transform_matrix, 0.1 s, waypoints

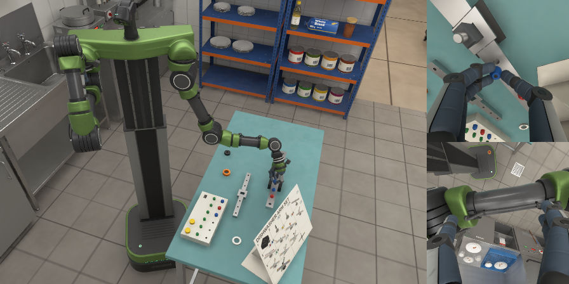R 253 -200 1659, 0 0 -100, 100 0 0, 126, tips 0 -75 146, 12 74 147, -12 74 147. L 283 713 971, 0 -1 -100, 94 34 0, 9, tips 0 13 144, 12 -13 146, -12 -14 146. Base. Camera 1488 93 2451, -72 15 -68, 17 98 3
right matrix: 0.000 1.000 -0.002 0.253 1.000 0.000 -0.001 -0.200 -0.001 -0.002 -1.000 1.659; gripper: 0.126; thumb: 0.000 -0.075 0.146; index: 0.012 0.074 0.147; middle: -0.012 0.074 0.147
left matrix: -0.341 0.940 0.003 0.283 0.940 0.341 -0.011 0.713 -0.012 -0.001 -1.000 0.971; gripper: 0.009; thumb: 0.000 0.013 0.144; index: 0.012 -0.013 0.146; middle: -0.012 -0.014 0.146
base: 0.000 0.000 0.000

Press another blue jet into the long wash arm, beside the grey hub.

right matrix: 0.000 1.000 -0.001 0.253 1.000 0.000 0.000 -0.201 0.000 -0.001 -1.000 1.659
left matrix: -0.348 0.937 -0.001 0.280 0.937 0.348 -0.008 0.719 -0.007 -0.003 -1.000 0.969; gripper: 0.000; thumb: 0.000 -0.003 0.137; index: 0.012 0.000 0.141; middle: -0.012 0.000 0.141
base: 0.000 0.000 -0.001
